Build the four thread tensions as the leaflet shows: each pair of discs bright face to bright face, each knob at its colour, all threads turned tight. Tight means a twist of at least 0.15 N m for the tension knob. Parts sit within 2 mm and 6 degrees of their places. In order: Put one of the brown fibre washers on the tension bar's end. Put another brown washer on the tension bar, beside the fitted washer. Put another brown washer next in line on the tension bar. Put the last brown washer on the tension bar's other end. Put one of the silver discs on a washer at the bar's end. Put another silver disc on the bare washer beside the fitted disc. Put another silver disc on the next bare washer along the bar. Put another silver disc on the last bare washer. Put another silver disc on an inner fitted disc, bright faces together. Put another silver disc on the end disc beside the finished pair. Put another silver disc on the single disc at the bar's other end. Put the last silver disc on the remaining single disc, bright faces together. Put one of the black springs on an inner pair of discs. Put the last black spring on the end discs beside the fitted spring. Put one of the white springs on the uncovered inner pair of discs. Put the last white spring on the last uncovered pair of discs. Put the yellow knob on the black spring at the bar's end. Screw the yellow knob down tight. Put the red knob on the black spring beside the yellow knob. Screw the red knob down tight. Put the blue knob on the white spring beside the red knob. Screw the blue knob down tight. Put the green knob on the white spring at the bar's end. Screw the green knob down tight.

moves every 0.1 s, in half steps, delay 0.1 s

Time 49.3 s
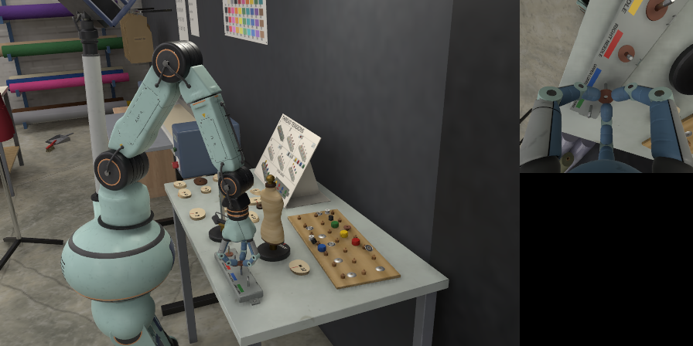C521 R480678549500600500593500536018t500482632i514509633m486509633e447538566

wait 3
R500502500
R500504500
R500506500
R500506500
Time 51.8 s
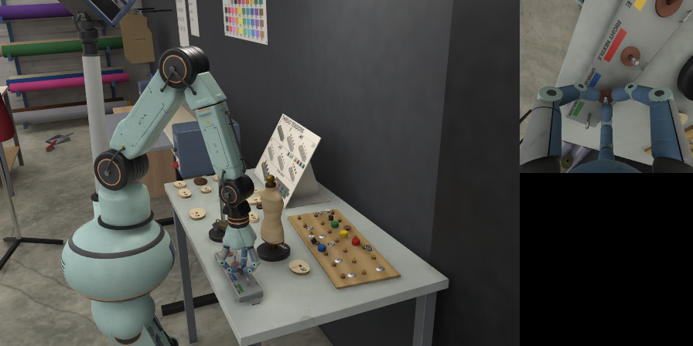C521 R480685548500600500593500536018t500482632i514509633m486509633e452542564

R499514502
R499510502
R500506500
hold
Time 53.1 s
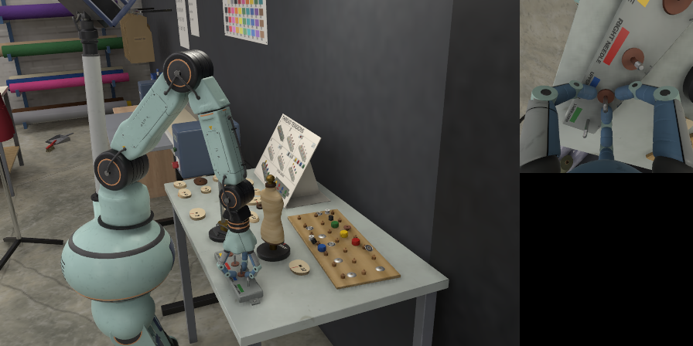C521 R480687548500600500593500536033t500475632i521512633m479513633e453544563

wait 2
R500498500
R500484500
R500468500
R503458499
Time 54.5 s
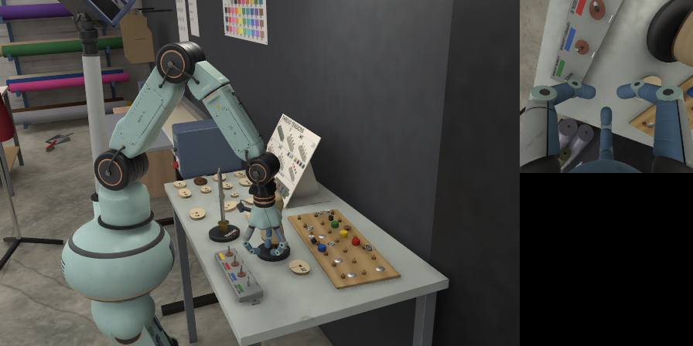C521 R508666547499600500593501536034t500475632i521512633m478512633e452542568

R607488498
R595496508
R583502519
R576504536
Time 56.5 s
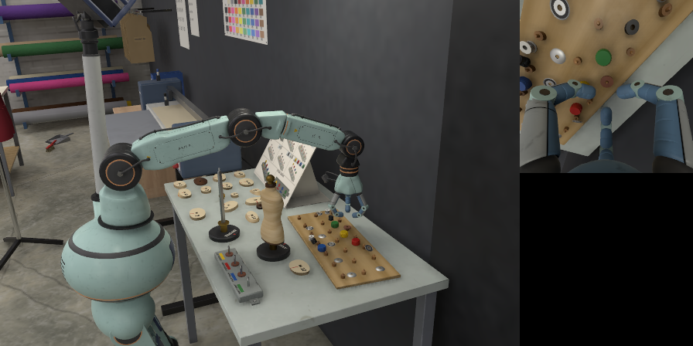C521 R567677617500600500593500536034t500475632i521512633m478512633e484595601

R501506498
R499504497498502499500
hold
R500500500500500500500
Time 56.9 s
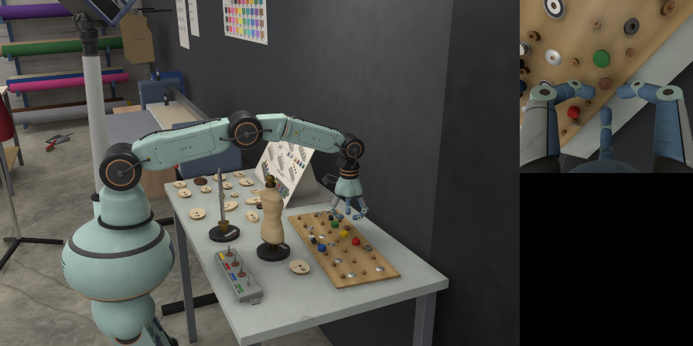C521 R567678617500600499594500535034t500475632i521512633m478512633e484594601

hold
hold
R500516500
R500532500
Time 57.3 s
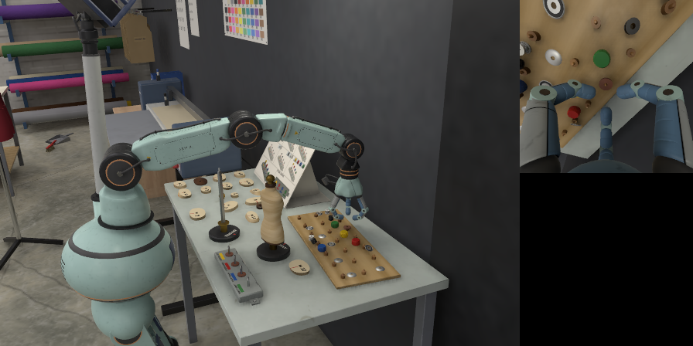C521 R567678617500600500594500535034t500475632i521512633m478512633e485595601

R500538500
R500536500
R500526500
R500516500
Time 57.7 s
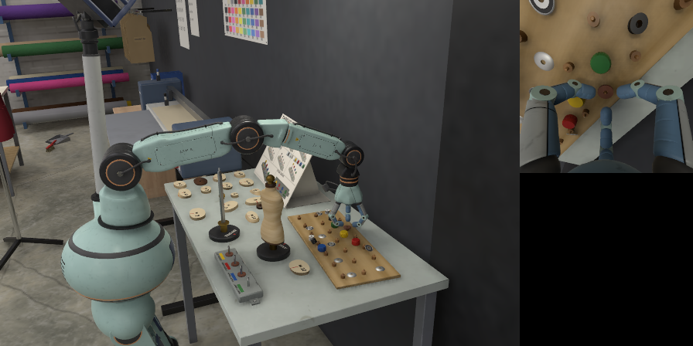C521 R567687617500600500594500535034t500475632i521512633m478512633e485600601

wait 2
R500500500
hold
Rt500506501i495497500m505497500
hold
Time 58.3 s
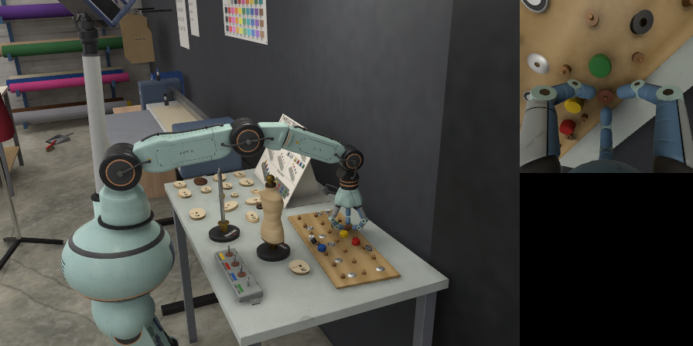C521 R567687617500600500594500535034t500475632i521512633m478512633e485600601

Rt500505500
Rt500504500i495497500m505497500
Ri495497500m505497500
Rt500499500i495497500m505497500
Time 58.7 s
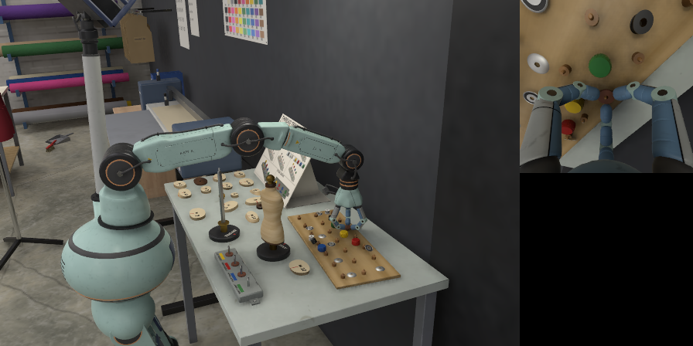C521 R567687617500600500594500535019t500482633i515509633m485508633e485600601

Rt500500499i498499499m501499499
Rt500503498i496498497m504498497
Rt500504497i496498496m505498496
hold
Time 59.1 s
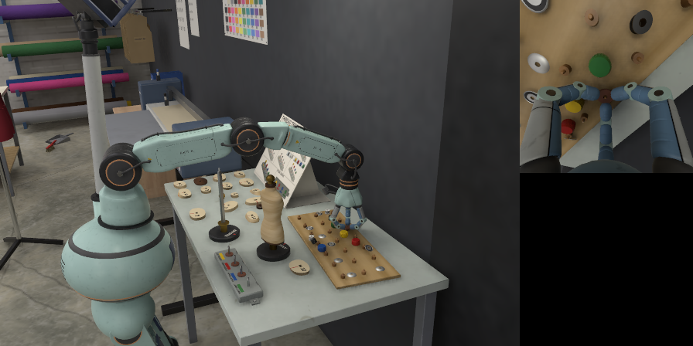C521 R567687617500600500594500535019t500481633i514508633m485508633e485600601

Rt500504497i495497496m506498496
Rt500505498i494496496m506497496
Rm507497496
Rt500506497i493495495m508497495
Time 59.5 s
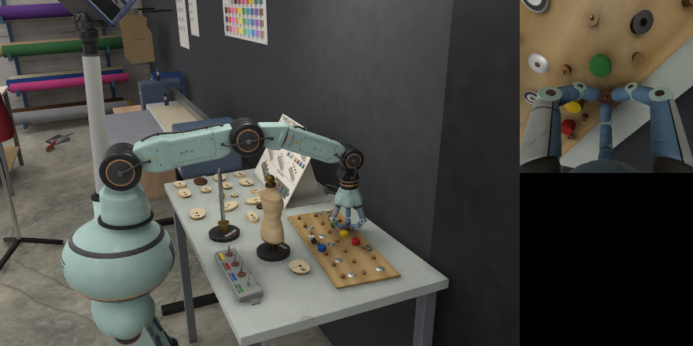C521 R567687617500600500594500535018t500481633i514509633m485508633e485600601

R500492500
R500482500
R499470497
R496464491
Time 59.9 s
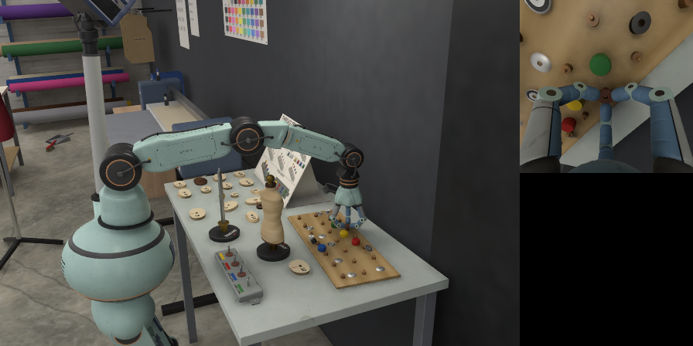C521 R567684617500600500594500535018t500482633i514509633m485508633e485598601

R487458474
R477452455
R469448432
R464448413
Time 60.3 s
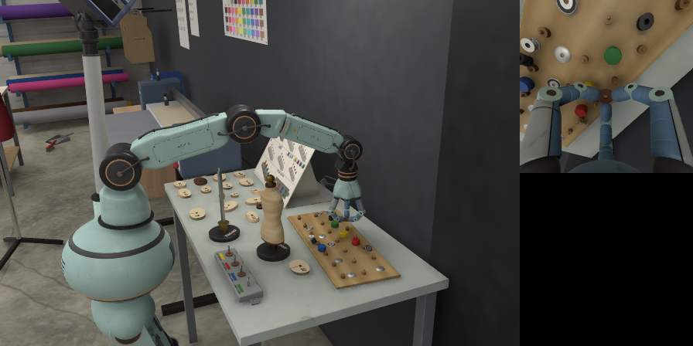C521 R563675609500600500594500535018t500482633i514509633m485508633e482582596

R461456402
R460464397
R456476390
R450486385i494494496
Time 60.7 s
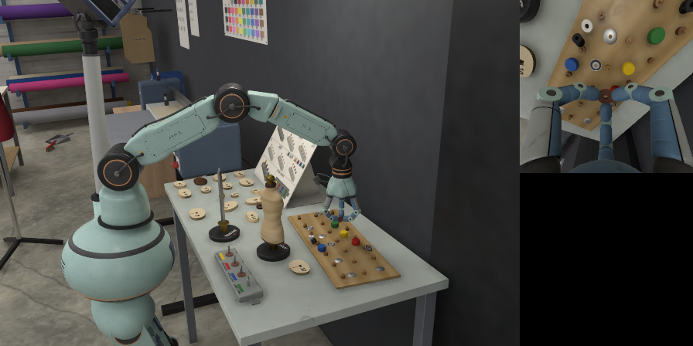C521 R555666588501600500594499535018t500482633i514509633m485508633e475567585

R445494386
R438498389
R433498395
R430496408
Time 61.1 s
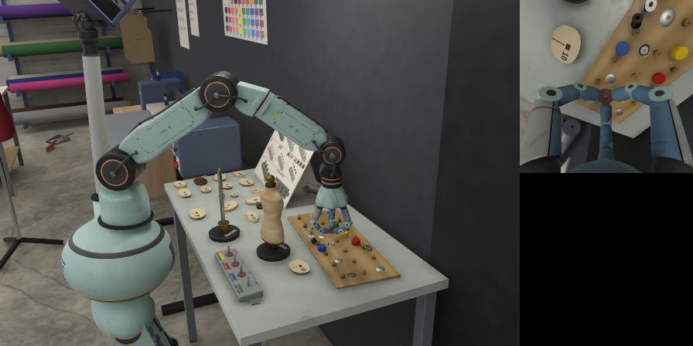C521 R543665563500600500594500535018t500482633i514508633m486508633e469557573

R426496428
R420498446
R403502457
R390510463
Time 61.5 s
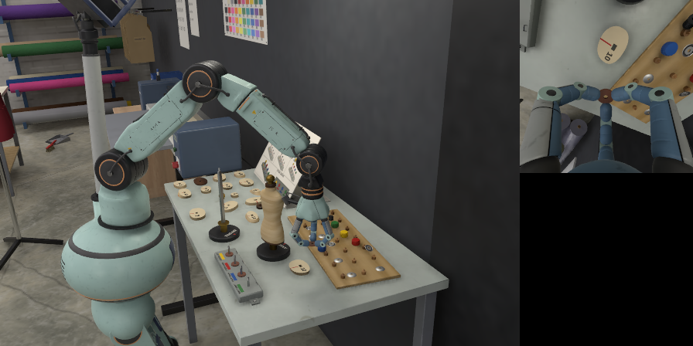C521 R523665546501600500594499535018t500482633i514508633m486508633e459548567

R383518464
R384524465
R394526468
R408526471
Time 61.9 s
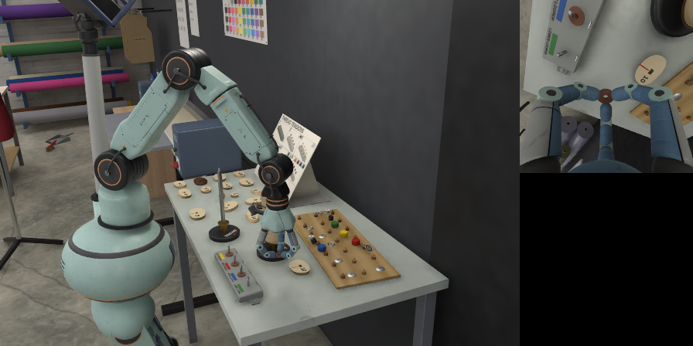C521 R501669539501600500594499535018t500482633i515508633m486508632e450541563

R429526478
R445526483
R465524489
R481520494
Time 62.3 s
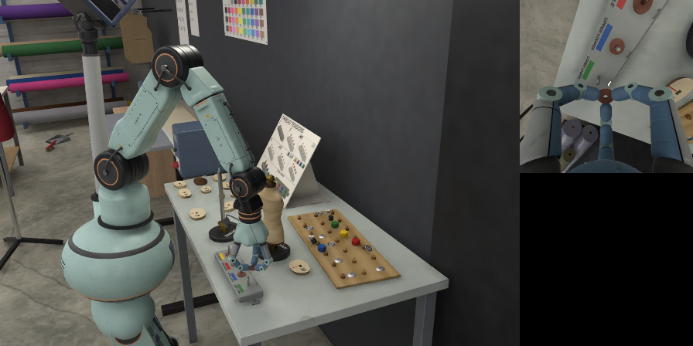C521 R487675534500600500594500535018t500482633i515508633m486508632e447540559

R493514496
R498508499
R502506501
Rt500505497i494493495m507496495
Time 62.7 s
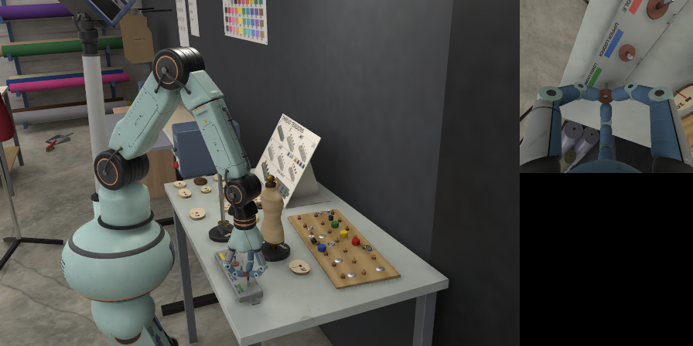C521 R485678534500600499594500535018t500482633i515508633m486508632e448541558

hold
hold
R500502500
R500506500
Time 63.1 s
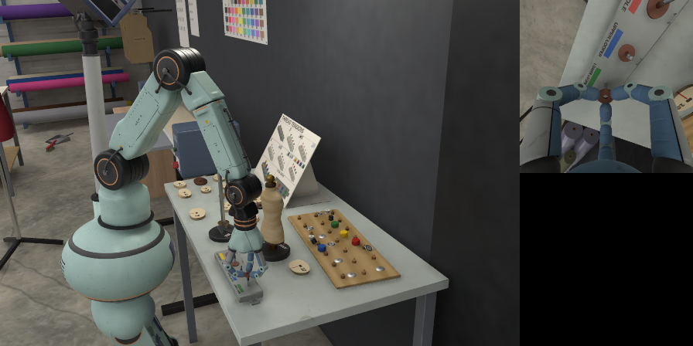C521 R485678534500600499594500535018t500481633i515506633m485507632e449541558

R500506500
R500506500i493496495
R500506500
R500506500
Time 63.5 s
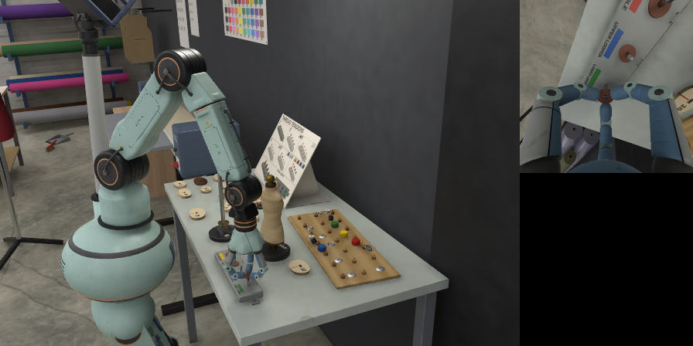C521 R485680534500600499594500535018t500481633i515506633m485507632e450542558

R500506500
R500506500
Ri492497495
hold
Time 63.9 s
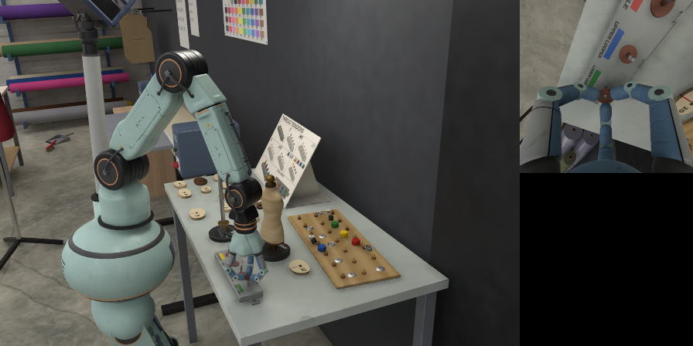C521 R485681534500600499594500535018t500481633i515506633m485507632e450543557

hold
R502504501
R502508501
R500510500
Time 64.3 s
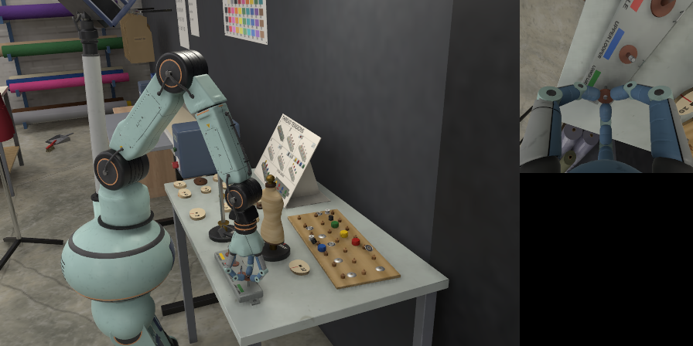C521 R486681534500600499594500535018t500481633i515506633m485507632e451543557

R500510500
hold
hold
R500504500
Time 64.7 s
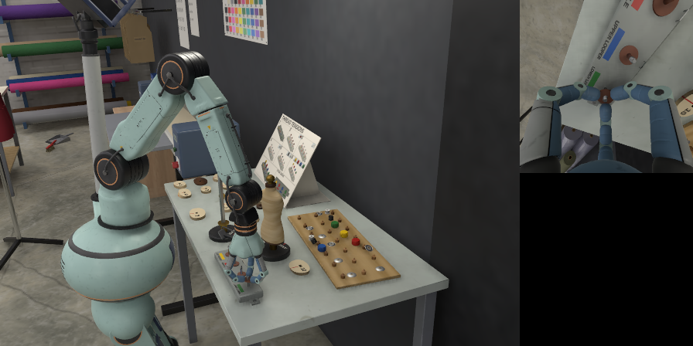C521 R486682534500600499594500535018t500482632i515507632m485507632e451544557

R500502500i492498496
R501502498
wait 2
R501504498
R501506498
R500506500
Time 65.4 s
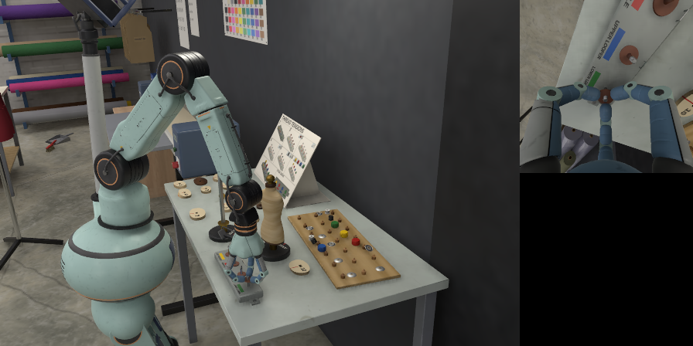C521 R486682534500600499594500535018t500482632i515507633m485508632e451544557

hold
hold
R500504500
R500502500
R502502501i491498495
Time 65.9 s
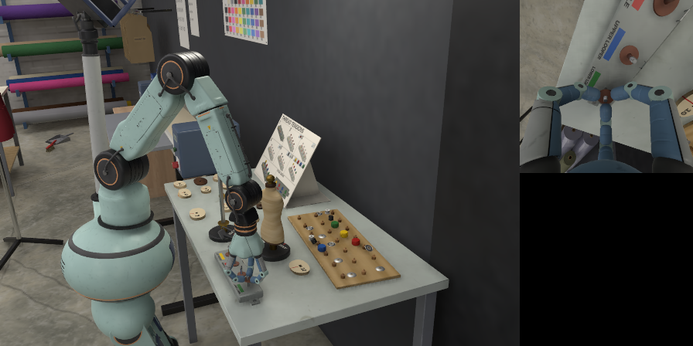C521 R485682534500600499594500535018t500482632i515507633m485508632e451544557

R501502503
hold
R501504503
R500506500
